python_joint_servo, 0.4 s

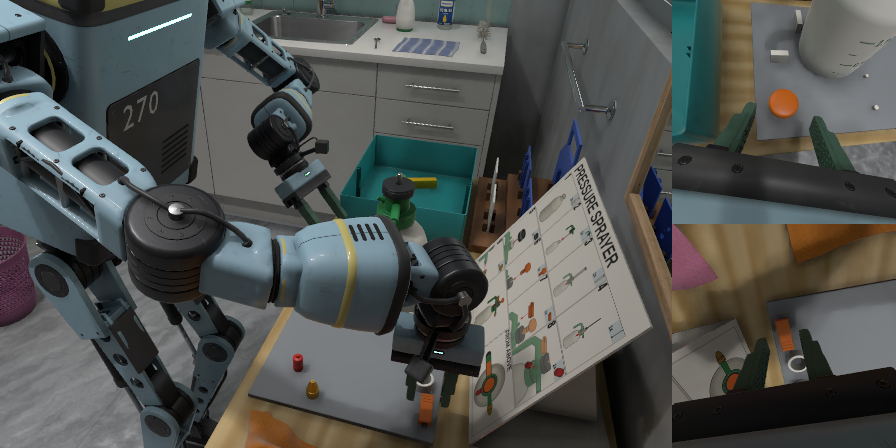R joints 82 20 -78 48 72 -80 -65, 606 -219 64, 0 0 -100, -100 -5 0, 36. L joints 44 47 -79 134 -3 -76 -109, 356 133 79, 67 -19 -72, -27 -96 0, 63. Torso joints 491. Base. Camera 610 -708 651, -23 80 -55, 96 29 1
right.servo_j([1.430, 0.342, -1.361, 0.843, 1.250, -1.392, -1.131])
right.gripper.move(0.036)
left.servo_j([0.769, 0.818, -1.378, 2.345, -0.061, -1.321, -1.898])
left.gripper.move(0.063)
torso.move(0.491)
base.move(0.000, 0.000, 0.000)

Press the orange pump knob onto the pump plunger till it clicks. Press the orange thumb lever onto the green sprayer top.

right.servo_j([1.382, 0.289, -1.358, 0.726, 1.229, -1.315, -1.179])
left.servo_j([0.776, 0.758, -1.378, 2.169, -0.073, -1.201, -1.893])
